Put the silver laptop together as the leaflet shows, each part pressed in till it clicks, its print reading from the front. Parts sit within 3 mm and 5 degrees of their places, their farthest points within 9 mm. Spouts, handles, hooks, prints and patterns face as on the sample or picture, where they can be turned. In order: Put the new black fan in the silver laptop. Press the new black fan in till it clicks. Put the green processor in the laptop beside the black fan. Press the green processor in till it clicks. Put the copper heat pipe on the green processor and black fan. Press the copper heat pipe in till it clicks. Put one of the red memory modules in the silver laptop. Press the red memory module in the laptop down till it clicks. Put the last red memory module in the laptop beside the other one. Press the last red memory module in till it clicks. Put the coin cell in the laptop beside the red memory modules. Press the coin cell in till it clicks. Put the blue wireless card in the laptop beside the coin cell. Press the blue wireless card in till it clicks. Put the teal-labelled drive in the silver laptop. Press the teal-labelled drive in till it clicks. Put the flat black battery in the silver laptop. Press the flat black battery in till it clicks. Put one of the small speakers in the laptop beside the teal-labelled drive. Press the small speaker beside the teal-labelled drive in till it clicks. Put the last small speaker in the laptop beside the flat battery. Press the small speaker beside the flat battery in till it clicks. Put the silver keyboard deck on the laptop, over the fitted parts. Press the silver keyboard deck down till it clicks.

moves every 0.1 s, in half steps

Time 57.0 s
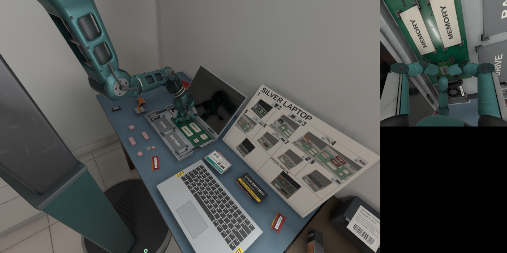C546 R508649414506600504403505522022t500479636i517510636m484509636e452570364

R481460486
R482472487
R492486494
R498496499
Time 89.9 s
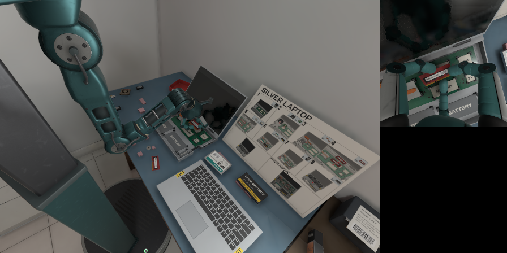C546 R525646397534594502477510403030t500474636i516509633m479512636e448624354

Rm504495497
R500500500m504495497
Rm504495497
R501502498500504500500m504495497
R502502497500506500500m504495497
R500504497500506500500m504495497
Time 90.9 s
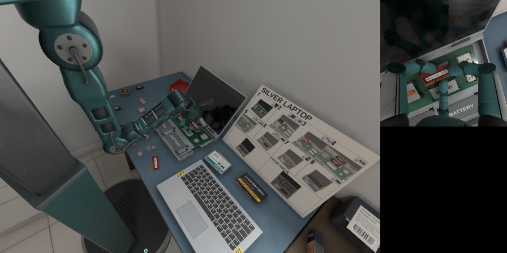C546 R525648397534594501473510404030t500474636i516509633m479512636e447624354

Rm504495497
Rm504495497
Rm504495497
Rm504495497
Rm504494497
Rm503496498
Rt500501499m501499499
Rt500499500m499500500
Rt500498500i501501500m499501500
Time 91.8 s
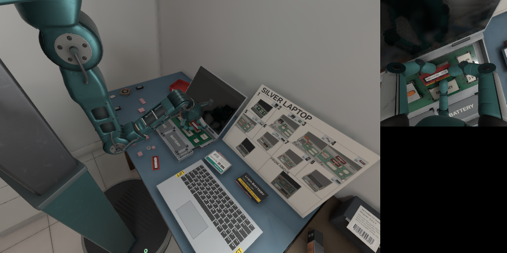C546 R525648397534594501473510404030t500474636i516509633m478513636e447624354

Rt500497500i502501500m498501500
Ri506503501m497501500
Rt500499500i506504502
hold
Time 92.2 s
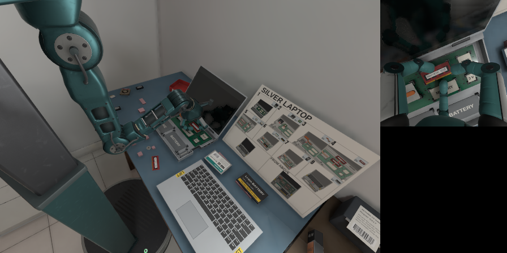C546 R525648397534594501473510404038t500471636i522512635m476514636e447624354

Ri503502502
R500496500
R500494500
hold
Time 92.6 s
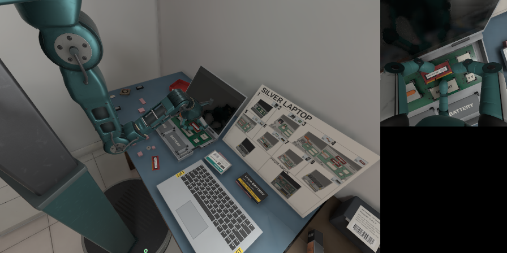C546 R525647397534594501473510404039t500471636i523514636m476514637e447624354

R500498500i501501500
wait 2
R499498504500490510500t500503500i498499500m502499500
R497498510501480518500t500505500i496498500m504497500
R499502512500474523500
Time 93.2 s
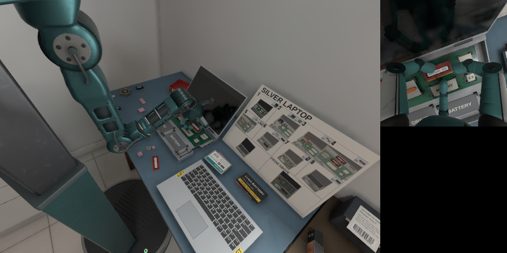C546 R525647398528596503479509403036t500474636i523513636m477513637e451623356

R499508512499474524500t500504500i496498500m504497500
R496510512499474524500i496498500m504497500
R496510512499476522500t500503500i496498500m504497500
R498510506499484514500t500503500i496498500m504497500
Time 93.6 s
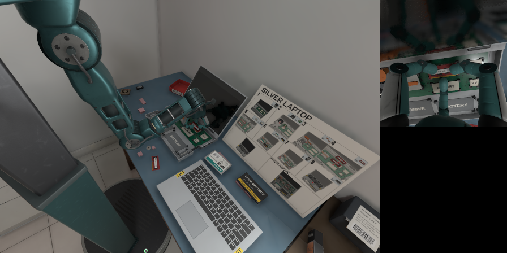C546 R524649400511599506496507400026t500478636i518511636m482510637e461622359

R499512502t500503500i496498500m504497500
R500516500t500504500i496498500m504497500
R500520500t500504500i496498500m504498500
R502526501t500504500i496498500m503498501
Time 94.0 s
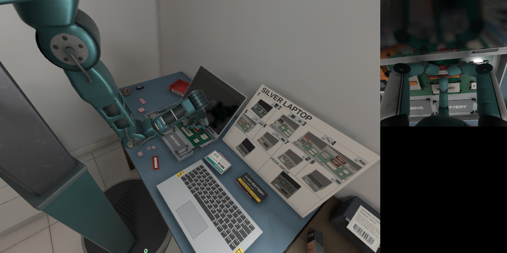C546 R523651400508599507499507400016t500482636i514508636m487508634e462622359

R503530502t500504500i496498500
R503532502i497498501m502499503
Rt500503501
Rt500502502i498499502
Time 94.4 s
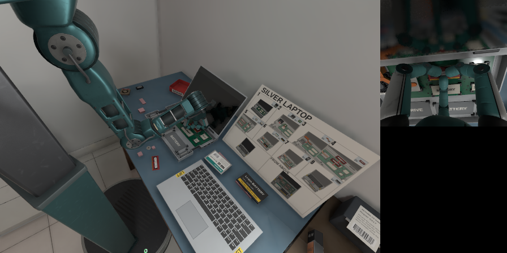C546 R523651400509599507499507400008t500487634i511506634m490506632e462622359

Rt500502502m500500504
R502528501t500502502m500500504
Rt500498502i501501502m497502504
R502526501
R500514500t500496502i503501502
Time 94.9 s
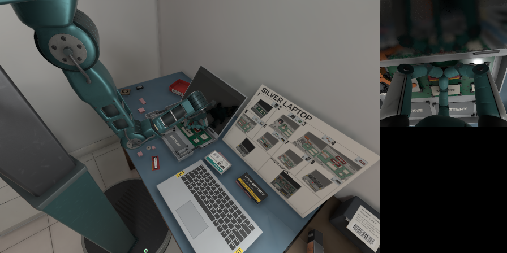C546 R524652401509599507499507400005t500489634i510506633m491505632e462622359

R500498500t500495503i504502503m495503505
R500484500t500494503i505503503m494504505
R498470499i505503502m493504504
R489466492m496502501
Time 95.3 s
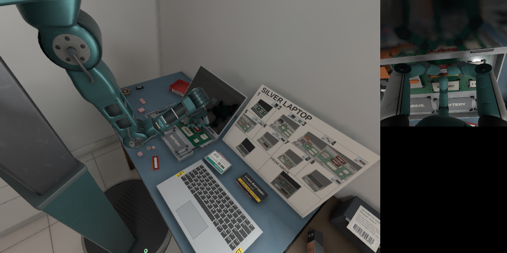C546 R523647400508599506499506400017t500483637i515508636m486508637e463622359

R482472487i501501500
R484484488
R490492493
hold
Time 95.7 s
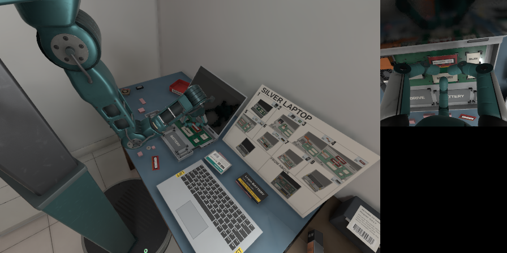C546 R520644398508599506499507400019t500482637i515509636m484509637e462622359

hold
hold
R500496500
R500488500e498488499
R502476501e497474500
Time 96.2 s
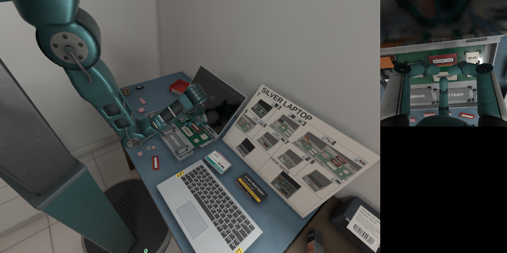C546 R520642398508599506499507400019t500482637i515509636m484509637e462621359

R500462500e497462500
R499452502e502458501
R499448502e503456502
R500450500e502456501
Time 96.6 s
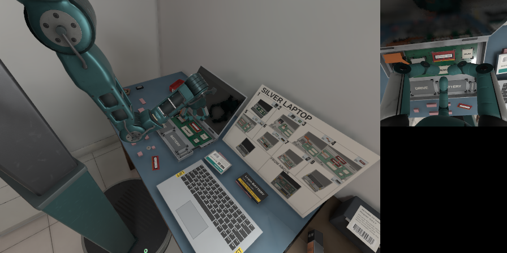C546 R520632398508599506499507400019t500482637i515509636m484509637e462612359

R500454500e500456500
R500458500e498456499
R500456500e500456500
R500456500e498456499
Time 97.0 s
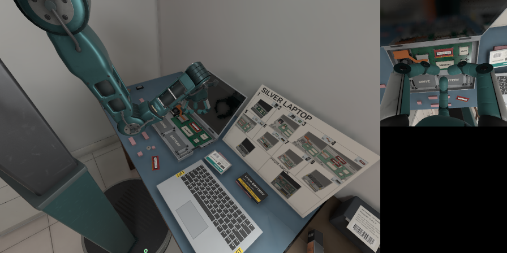C546 R520623398508599506499506400019t500482637i515509636m484509637e463603359

R500456500e498456499
R500458500e498456499
R500458500e498456499
R500456500e498456499
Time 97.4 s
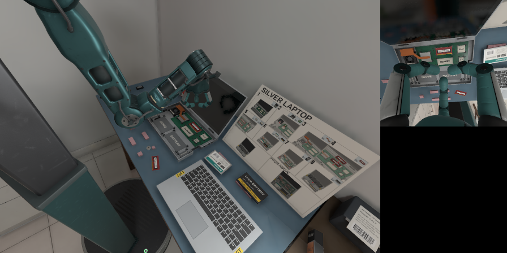C546 R520614398508599506499506400019t500482637i515509636m484509637e463594359

R500456500e498456499
R500462500e494458498
R500474500e492464497
hold
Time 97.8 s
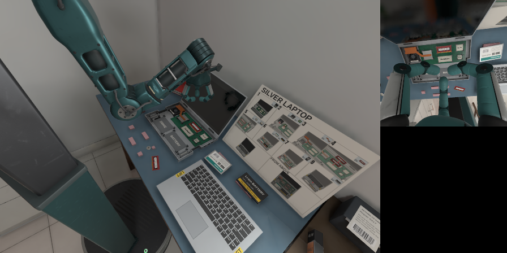C546 R520607398508599506499506400019t500482637i515509636m484509637e462585359

hold
hold
hold
hold
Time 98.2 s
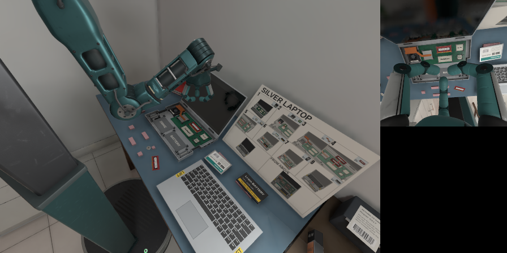C546 R520607398508599506499506400019t500482637i515509636m484509637e462584359

R490512480501508496500t500498500i502501500m499501500
R480528457500518493500t500492500i507504500m494504500
R467542438500526490500t500486501i511506500m489506500
R461548426500532490500t500488500i510506500m490506500
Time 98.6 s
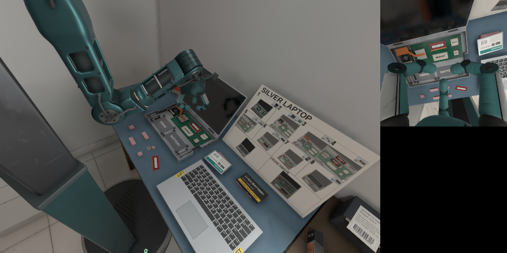C546 R516613389514599505485507401036t500473637i522513636m478513637e451586355

R452554417497536490500m493504500
R449556414493538492500
R443556412492540497500
R442556411491540498500
